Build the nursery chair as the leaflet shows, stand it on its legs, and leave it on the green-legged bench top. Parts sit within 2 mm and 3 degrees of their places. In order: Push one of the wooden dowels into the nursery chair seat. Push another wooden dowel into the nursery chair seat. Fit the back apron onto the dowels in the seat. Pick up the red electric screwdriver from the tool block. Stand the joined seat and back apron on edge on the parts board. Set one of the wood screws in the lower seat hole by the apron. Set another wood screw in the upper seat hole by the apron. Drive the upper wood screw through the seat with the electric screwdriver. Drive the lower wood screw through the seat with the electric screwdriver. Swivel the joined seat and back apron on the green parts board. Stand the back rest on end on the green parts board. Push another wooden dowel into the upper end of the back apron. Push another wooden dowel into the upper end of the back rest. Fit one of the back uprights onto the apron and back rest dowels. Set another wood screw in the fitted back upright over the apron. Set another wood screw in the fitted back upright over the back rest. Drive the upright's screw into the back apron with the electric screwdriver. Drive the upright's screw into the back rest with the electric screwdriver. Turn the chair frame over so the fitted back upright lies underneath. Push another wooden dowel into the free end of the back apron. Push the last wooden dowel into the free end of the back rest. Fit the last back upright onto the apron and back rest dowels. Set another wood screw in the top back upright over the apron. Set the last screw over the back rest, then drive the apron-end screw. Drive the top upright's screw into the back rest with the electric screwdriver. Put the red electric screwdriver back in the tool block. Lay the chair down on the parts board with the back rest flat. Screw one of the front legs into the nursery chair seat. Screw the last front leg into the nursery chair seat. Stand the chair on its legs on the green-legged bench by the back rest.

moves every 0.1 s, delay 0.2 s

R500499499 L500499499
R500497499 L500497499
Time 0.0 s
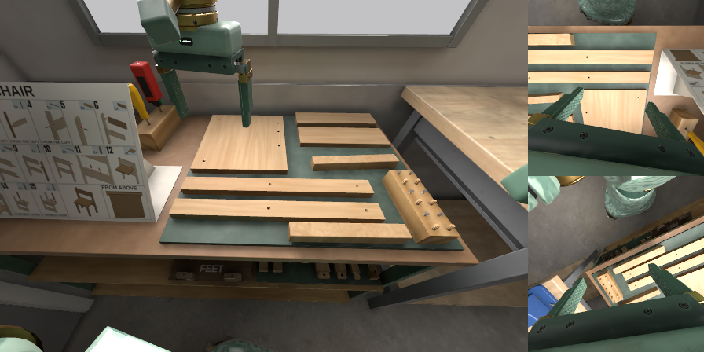C548 R560527267501600500403501525110e620502240 L477541322500600501403500525110e409500302 E515548

R499492498e499491495 L499492498e500489494
R499486498501500500500e498483491 L499485498501500500500e500479490
R499479497e497477489 L499478497e501473489
R500475497e496473488 L500474498e502471489
R500473499e495471488 L500472499e503470488
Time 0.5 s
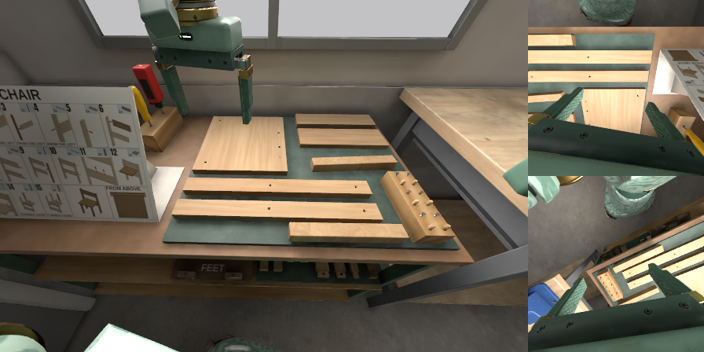C548 R560526268501600501403501525110e620502239 L477540324500600501403500525110e410499301 E515548

R500475499e495473490 L500475500e502473490
R499476499e496475491 L500476499e502475491
R500477500e496475491 L500478499e502476492
R500478500e496476491 L500478500e502477492
R500480500e497478492 L500480500e502479493
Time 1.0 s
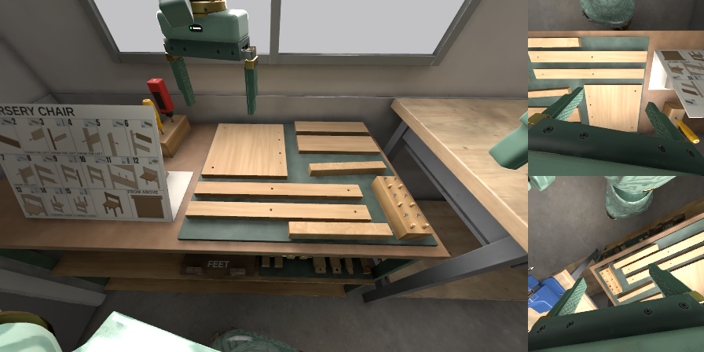C548 R562525274501600501403501524110e619500240 L479539330500600501403500525110e413497302 E515548

R500481500e497479493 L500481500e502480494
R500481500e497479494 L500481500e502479494
R500480499e497478494 L500480500e502479494
R500479500e496476493 L500479500e502478494
R500479500e496476493 L500480500e502478494
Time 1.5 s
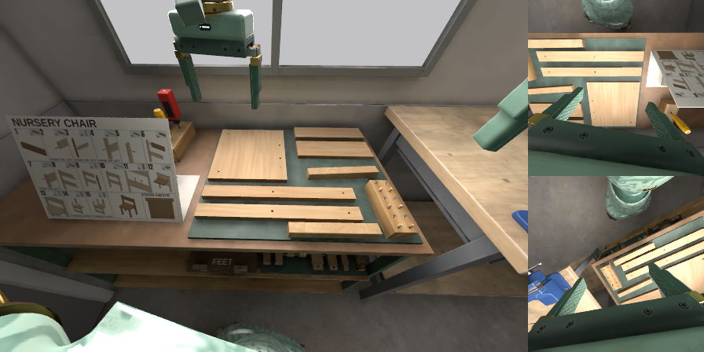C548 R563526279501600501403501524110e619499242 L480540336500600501403500525110e416496304 E515548

R500478500e496476494 L500479500e503478494
R500479501e496477494 L500480500e503479495
R500483501e497479495 L500483501e502481496
R500489501e499483496 L500488501e502484498
Re500491498 L501495501e501492499
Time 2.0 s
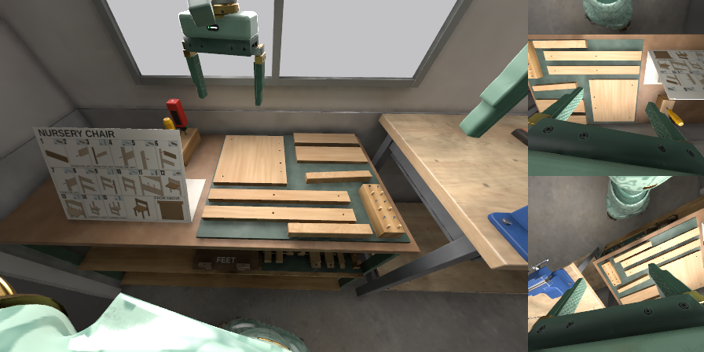C548 R565526285501600501403501524110e618498243 L482541341500600501403500525110e419497306 E515548

hold
L500501500
R500498500500500500500
hold
B500501501
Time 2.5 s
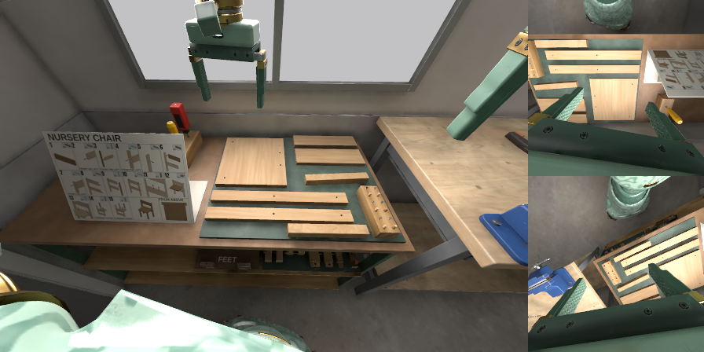C548 R565529287501600500403501524110e618498244 L482543343500600501403500525110e420497307 E515548

B502508509
B505521526
B507536544
L493501503499500499500 B508546556
B509548558
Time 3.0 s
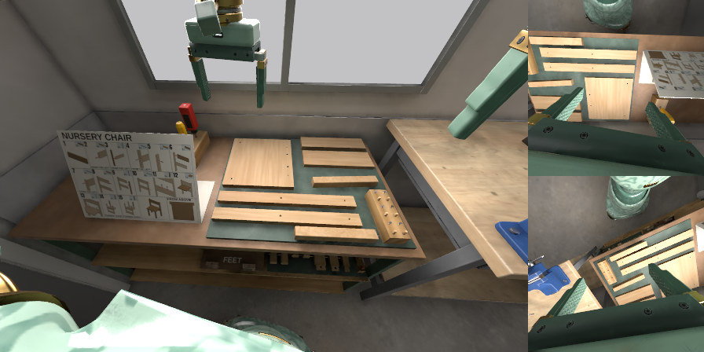C548 R565529287500600501403500524110e619498242 L482543343499600501403499525110e422497308 E515548

B508542552
B506530537
B503515519
B504508510
B508512516
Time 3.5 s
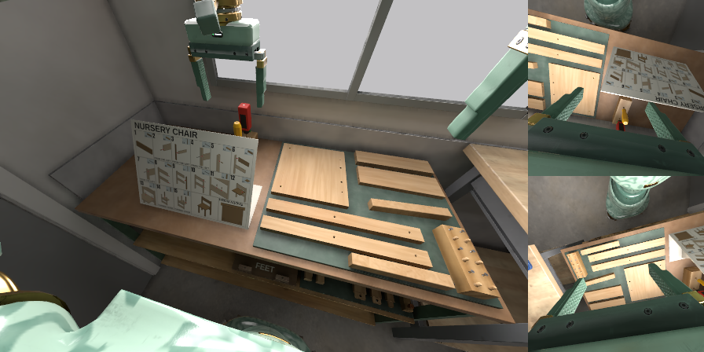C548 R565528287502600500403501524110e620498242 L482543343501600500403501525110e422497307 E515548

B514522529
B518531541
L494501503 B521536547
B521536548
B520533543
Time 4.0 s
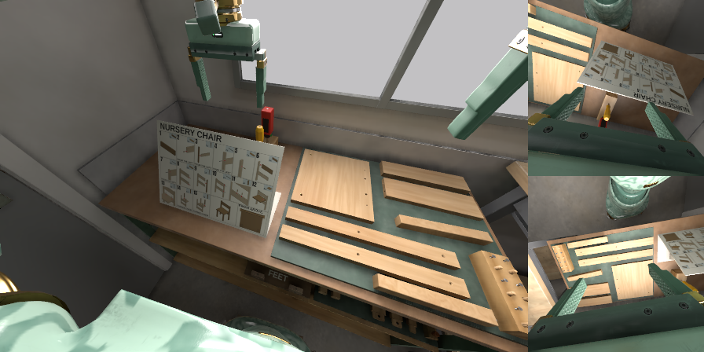C548 R565528287501600500403501524110e621498240 L482543343500600500403500525110e423497307 E515548

B516527535
B511518524
hold
hold
hold
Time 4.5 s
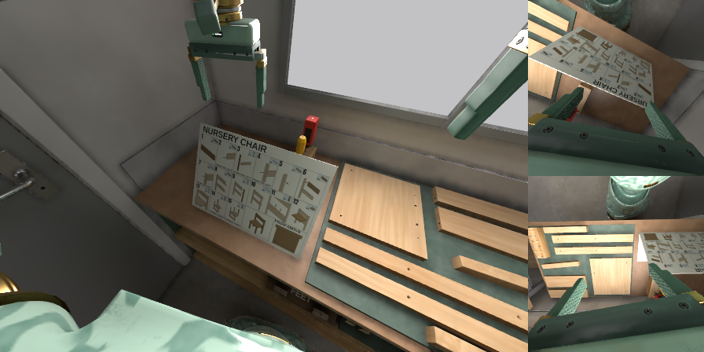C548 R565528287501600500403501524110e620497242 L482543343501600500403501525110e422497307 E515548

hold
hold
hold
hold
hold
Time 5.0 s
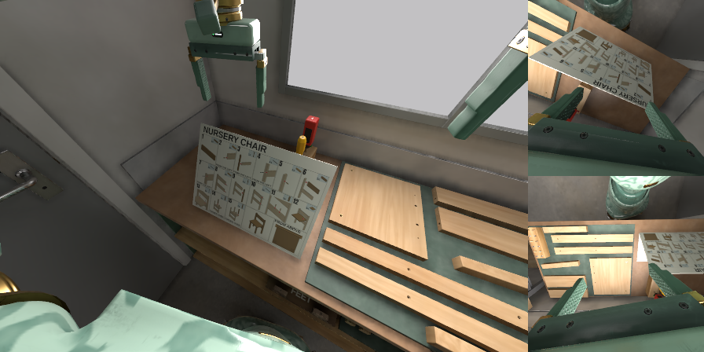C548 R565528287501600500403501524110e619498244 L482543343500600500403500525110e420497307 E515548

E493499
E473498
E442495
E408493
E378490
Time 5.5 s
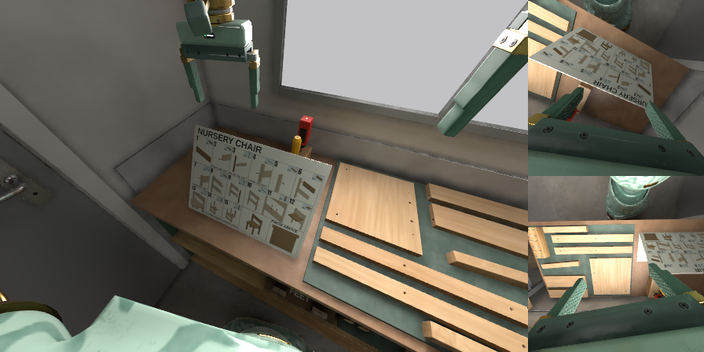C548 R562528290501600500402501519110e617498250 L476543342500600500402500519110e416497303 E512548

E357488
E347487
E349487
E362489
E386491
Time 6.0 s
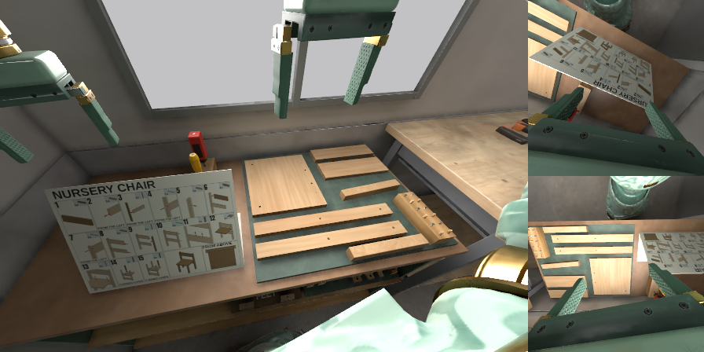C545 R512530315501600501411501454110e580499318 L413544303500600501411500455110e389498235 E473545

E419493
hold
hold
hold
hold
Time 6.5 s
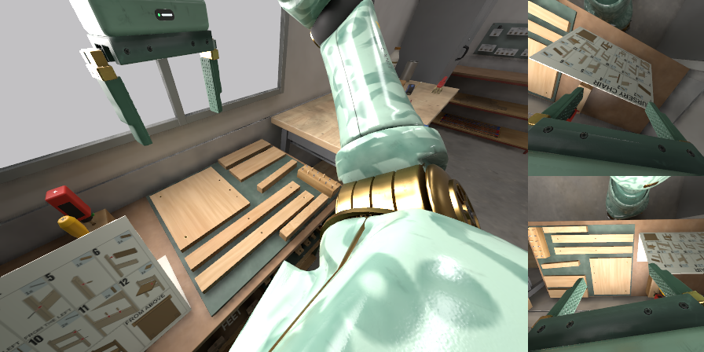C542 R470530310500600501444501417110e528500345 L389545252500600500443500418110e401499181 E445542

hold
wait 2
R507508508500506500460
R515516517500513500460
R523525526500519500460
R527530531500523500460
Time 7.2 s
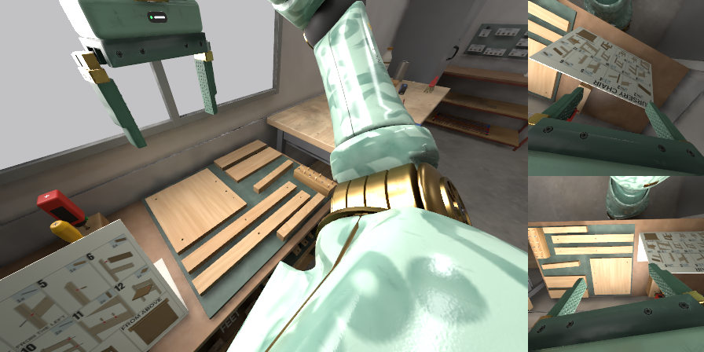C542 R470532311500600501442501418098e528501346 L388545250500600500445500417110e402499180 E444542

R529532533500526500464
R530532533500526500500
R530533533500526500500
R530533534500526500500
R530533534500526500500
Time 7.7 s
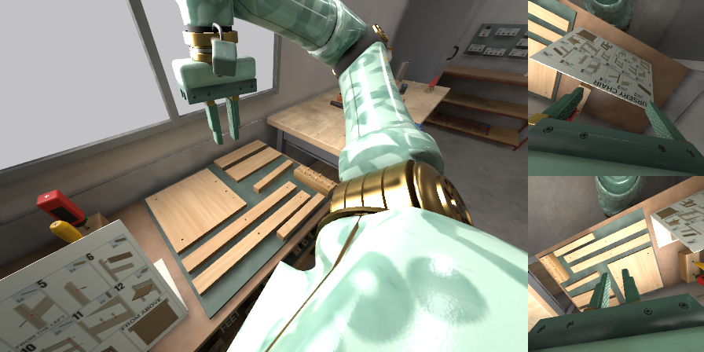C542 R483547327500600501414500448022e547515352 L388545250500600500445500417110e401499179 E444542

R530533534500526499500
R529532534500526499500
R529532534500526500500
R530533534500526500500
R530533534501527500500
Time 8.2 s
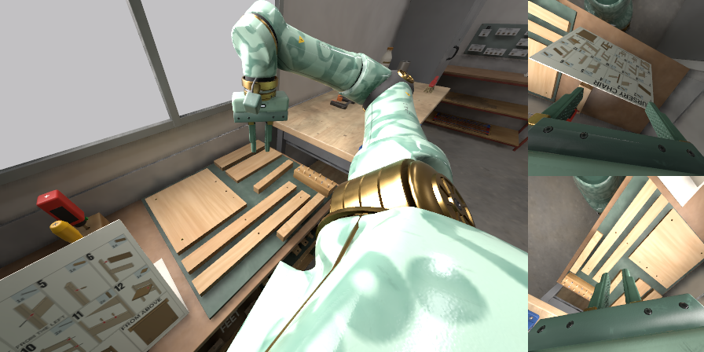C542 R499564345500600500400500493022e567533350 L388545250500600500445500417110e401499179 E444542

R530533535501527499500
R529533535500526499500
R529533535500526500500e517519485
R530533535501526500500
R530532535501526500500
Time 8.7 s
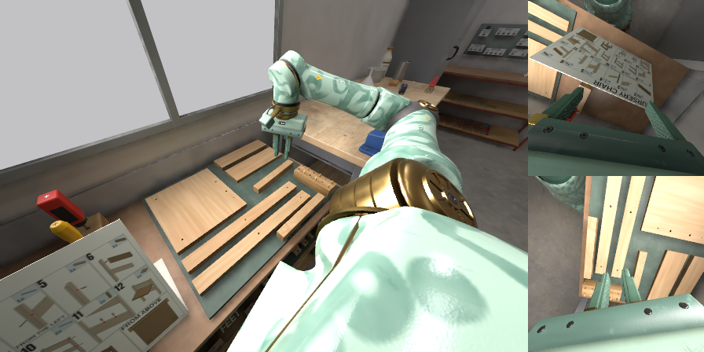C542 R514582363500600500408500540022e581544342 L388545250500600500445500417110e401499179 E444542

R529532535500526499500
R529532535500526500500e505509494
R529533535501526500500e502510496
R529532535501526500500e500504499
R528530533501525500500e497499503
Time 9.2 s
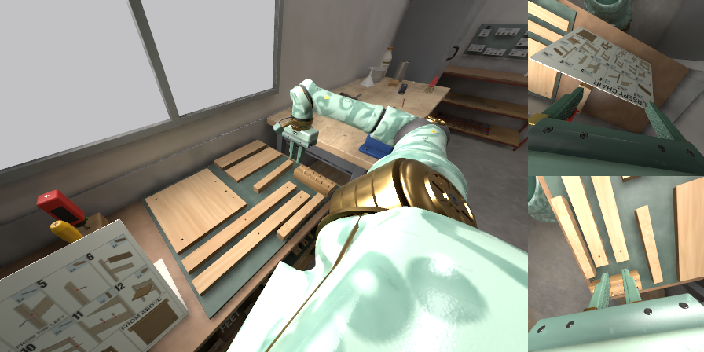C542 R530599380500600499437501578022e587551337 L388545250500600500445500417110e401499179 E444542

R524525528501521500500e496496505
R517517522501515500500e495494506
R509509513501509500500
R504504506501504500500
hold
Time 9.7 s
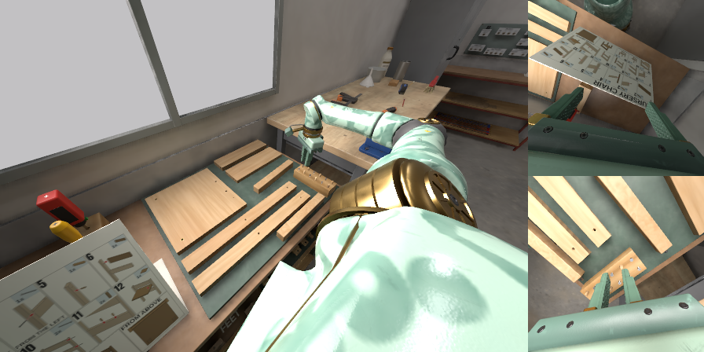C542 R543614395500600499472501596022e586551338 L388545250500600500445500417110e401499179 E444542

R500500501
hold
hold
hold
hold
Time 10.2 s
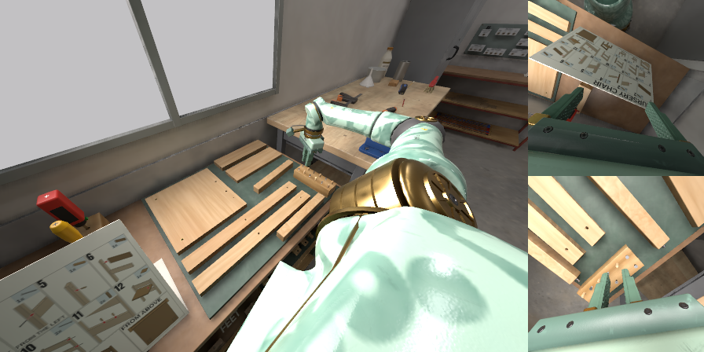C542 R544615397500600500475500597022e585550338 L388545250500600500445500417110e401499179 E444542

R500499500
hold
R500499499
R500499499
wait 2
R501511501
R502522501e496494505
R502526501500501500500
R501523501
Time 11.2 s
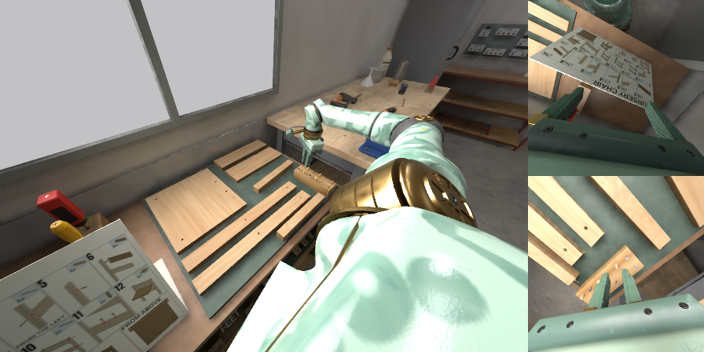C542 R544618397500600500475500597022e585550338 L388545250500600500445500417110e401499180 E444542

R501519501e494494506
R501515500e494493506
R500509500
hold
hold
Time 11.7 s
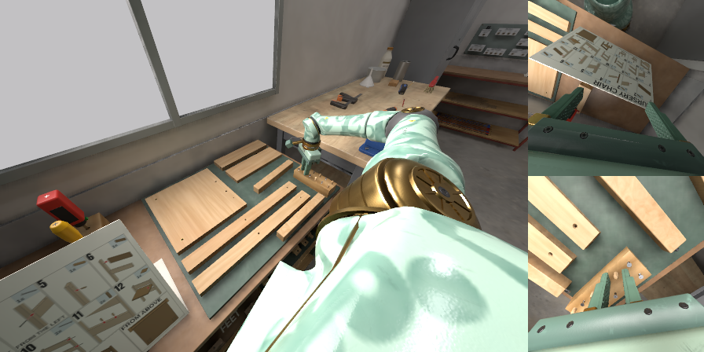C542 R544629397500600500476500597022e582547341 L388545250500600500445500417110e401499179 E444542

R501499499501500500495
hold
R500499500500500500495
hold
R500499500500500500497
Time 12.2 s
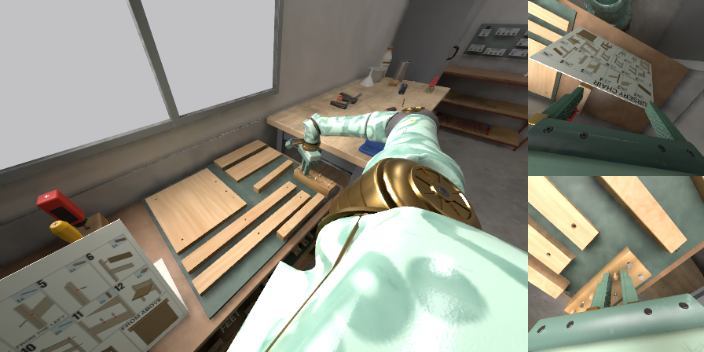C542 R544629397500600501476499597012e582547341 L388545250500600500445500417110e401499179 E444542

hold
R501500499500500500497
R500500499
hold
hold
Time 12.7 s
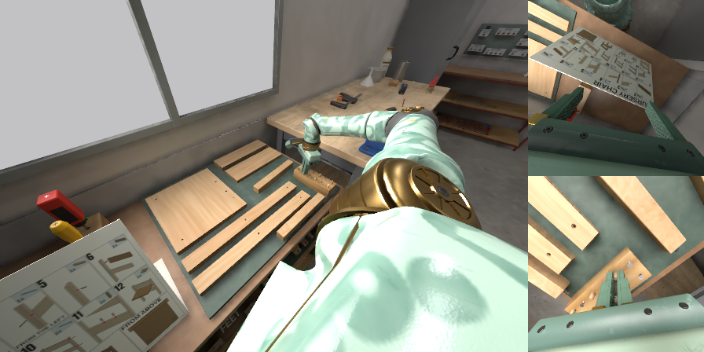C542 R544629398500600500476500597006e582547341 L388545250500600500445500417110e401499179 E444542

hold
hold
hold
hold
hold
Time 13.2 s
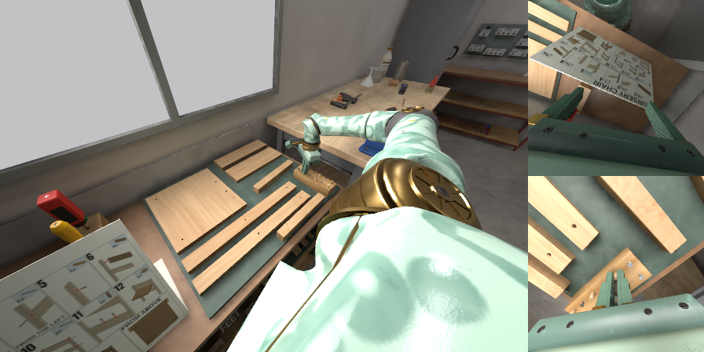C542 R544629398500600500476500597006e582547341 L388545250500600500445500417110e401499179 E444542

R500488500
R498477499
R486477496
R472485492
R458493489
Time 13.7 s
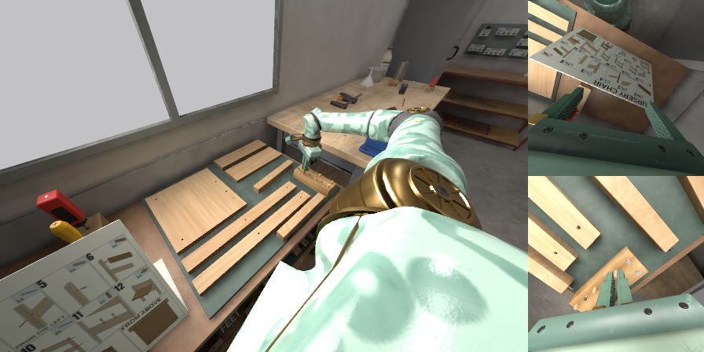C542 R543623397500600501476499597006e583547340 L388545250500600500445500417110e401499179 E444542

R449497486
R446499485
R446499485
R446499485
R445499486
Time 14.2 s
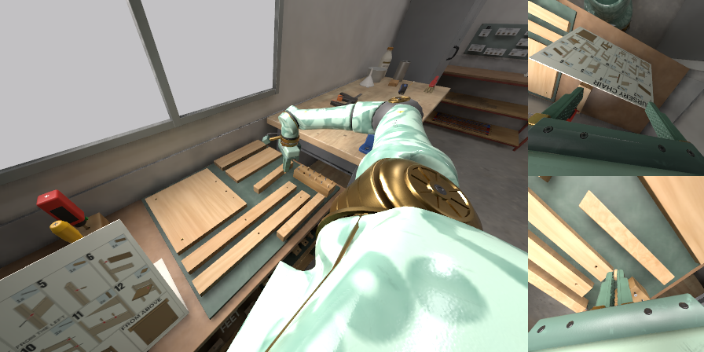C542 R519621391500600500476500597006e575543346 L388545250500600500445500417110e401499180 E444542

R445499486
R445498485
R446499485
R446499486
R446500485
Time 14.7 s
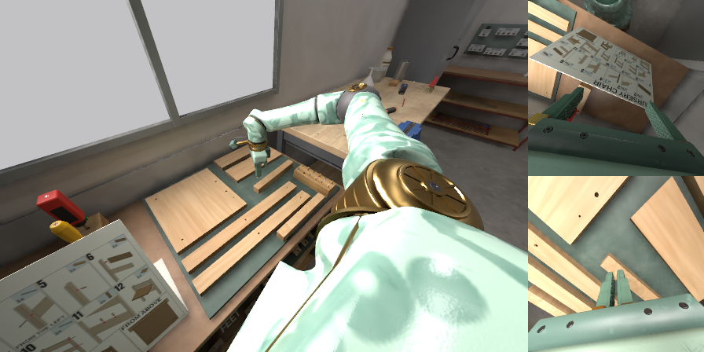C542 R491621383500600500476500597006e555539355 L388545250500600500445500417110e401499179 E444542

R448501486500500501500
R454502487e459498500
R463502490
R477501494
R489500497
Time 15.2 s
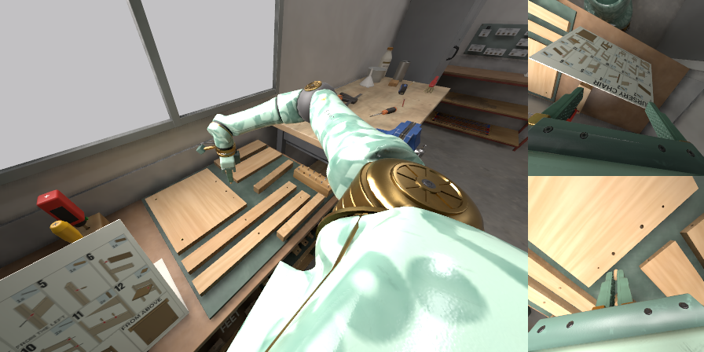C542 R465622376500600500476500597006e531538357 L388545250500600500445500417110e401499179 E444542

R497500499
hold
hold
hold
hold
hold
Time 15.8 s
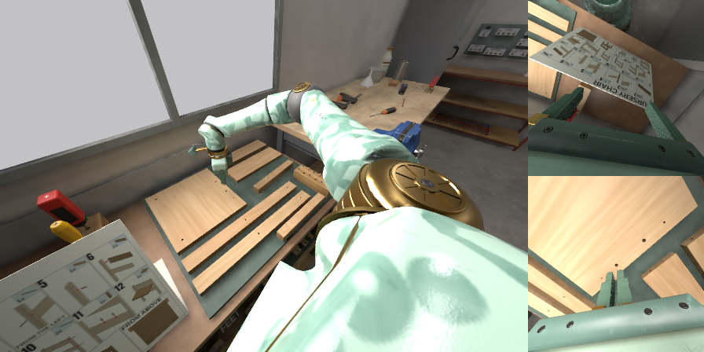C542 R460622374499600500476500597006e525539357 L388545250500600500445500417110e401499179 E444542

R501499500
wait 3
R501505500500500501500
R501511500
R502514501500500501500
R501514501
R501513500500500501500
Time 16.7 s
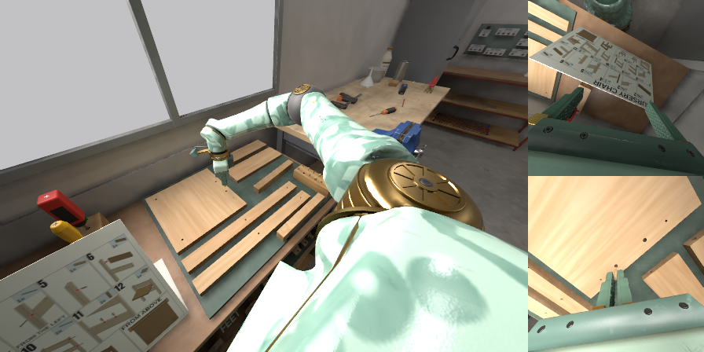C542 R460625375498600500476500597006e525540357 L388545250500600500445500417110e401499179 E444542

R501511500
R501507500500500501500
R501505500
R502503500
R502503500
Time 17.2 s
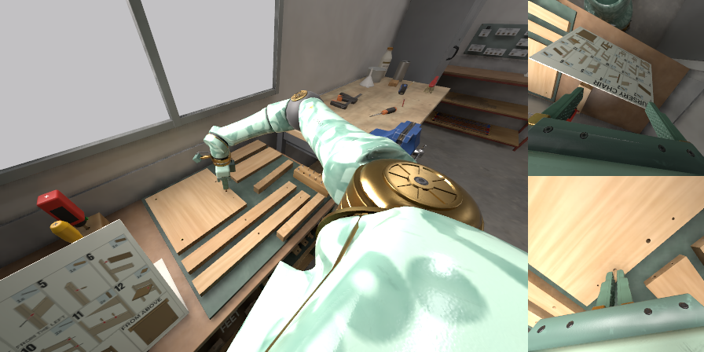C542 R460631375497600500476499597006e525543357 L388545250500600500445500417110e401499179 E444542

R501504500
R500505500
R501504500
hold
hold
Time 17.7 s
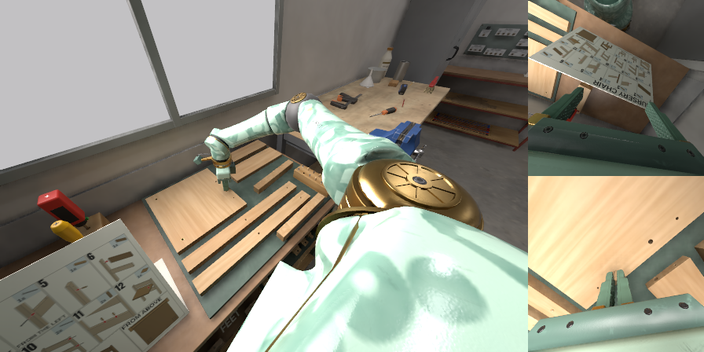C542 R461633375496600500476500597006e525544357 L388545250500600500445500417110e401499180 E444542

hold
R500499500500500500509
R500498500
hold
R500497500
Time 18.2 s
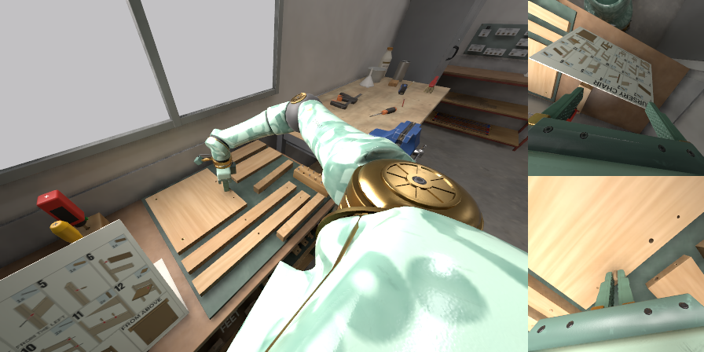C542 R461633375497600499476500597015e525544356 L388545250500600500445500417110e401499179 E444542

R499491499
R499485499
R499488499
hold
R500499500
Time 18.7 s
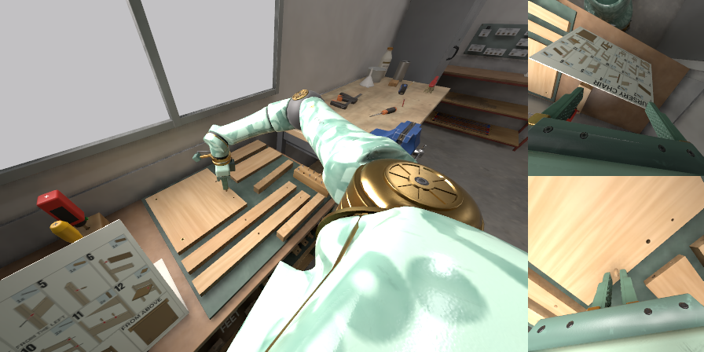C542 R460629375496600500476499597015e525543357 L388545250500600500445500417110e401499179 E444542

R500499500500500500485
hold
hold
hold
hold
hold
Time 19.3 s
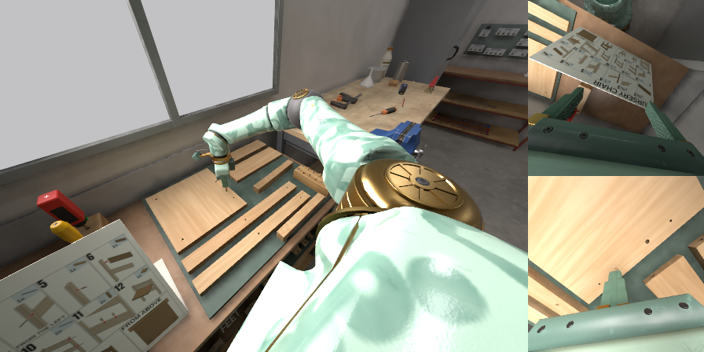C542 R460629375497600500476500597000e525542357 L388545250500600500445500417110e401499179 E444542

R501501500
R501505500
R500509500
R500511499
R501513499
R502515500
R502517501
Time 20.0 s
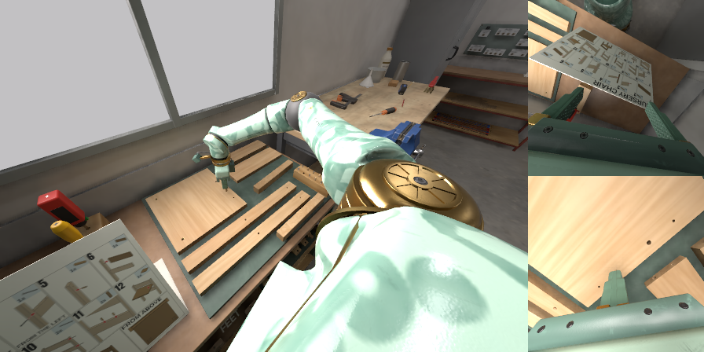C542 R460631375496600500476499597000e524544357 L388545250500600501445500417110e401499180 E444542

R502516501
R503515501
R503510500
R503506500
R502505500
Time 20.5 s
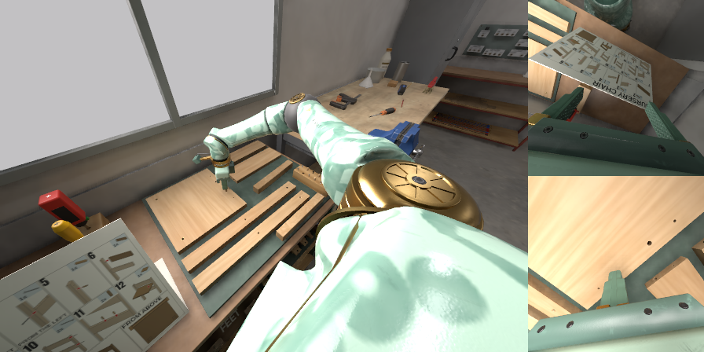C542 R459632376496600500476499597000e523545358 L388545250500600501445500417110e401499181 E444542

hold
hold
hold
R501504500
hold
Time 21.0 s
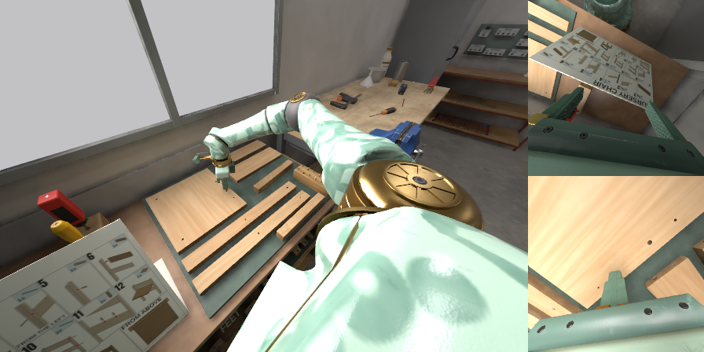C542 R460632375496600500476499597000e524544357 L388545250500600501445500417110e401499180 E444542

R502499500
R502489500
R508480502500500500522
R521481506
R536488510
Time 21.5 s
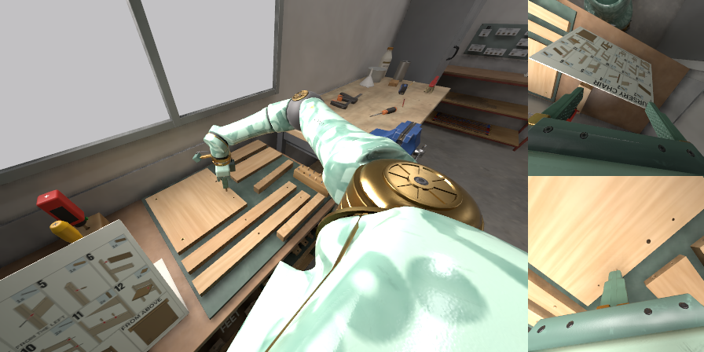C542 R461629375497600500476500597000e525543356 L388545250500600500445500417110e401499179 E444542

R546493513
R550495515500500499500
R551496515
R551497515
R551497515
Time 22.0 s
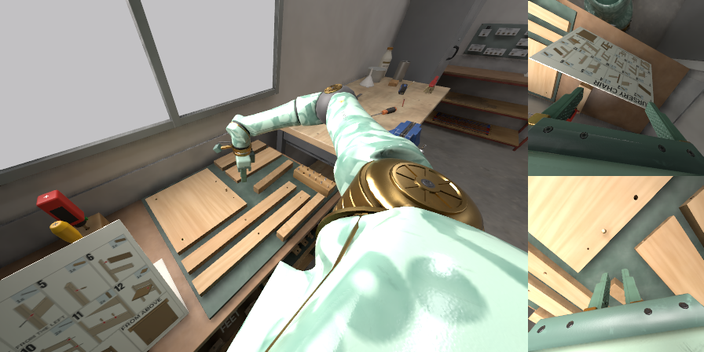C542 R481624381497600500476499597022e543540357 L388545250500600500445500417110e401499179 E444542

R551496515
R551496515500500499500
R551496515
R551497515
R551497515500500499500
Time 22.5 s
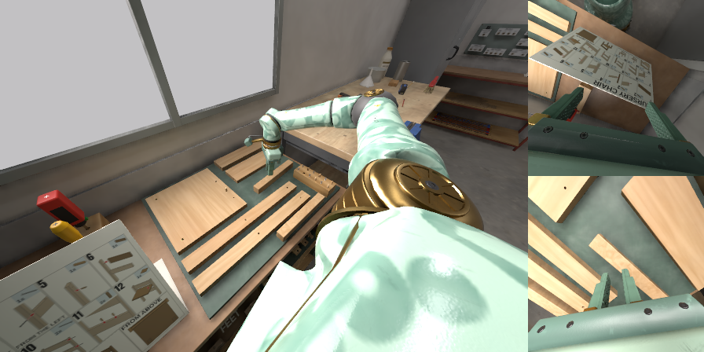C542 R507622390498600500475499597022e564541352 L388545250500600500445500417110e401499179 E444542

R551496515
R551496515500500499500
R551496515e518507486
R547496514500500499500e515507489
R540497512e510505492
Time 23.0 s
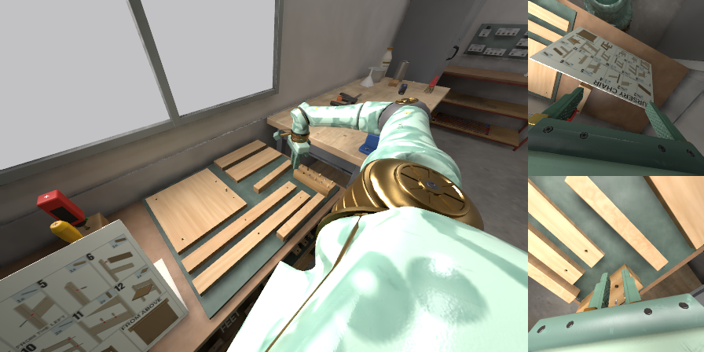C542 R534620398499600500475500597022e578543345 L388545250500600500445500417110e401499179 E444542

R529498509
R517499504
R507499502
hold
R500500500
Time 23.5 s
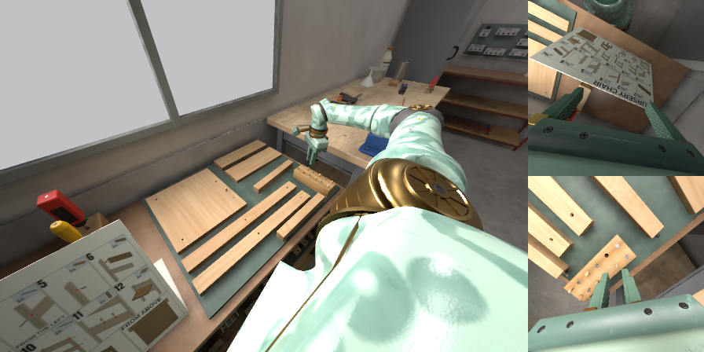C542 R550619403499600500475500597022e583545341 L388545250500600500445500417110e401499179 E444542

hold
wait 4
R499499499
hold
hold
hold
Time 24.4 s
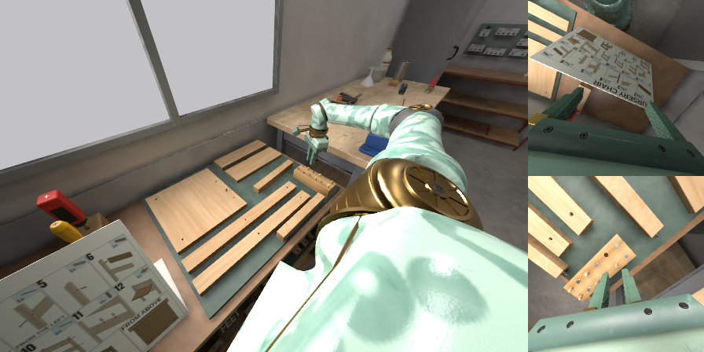C542 R550618403500600500475500597022e583545341 L388545250500600500445500417110e401499179 E444542

R499510500
R498519500
R497520500
R498516500
R500513500501500500500
R501512500
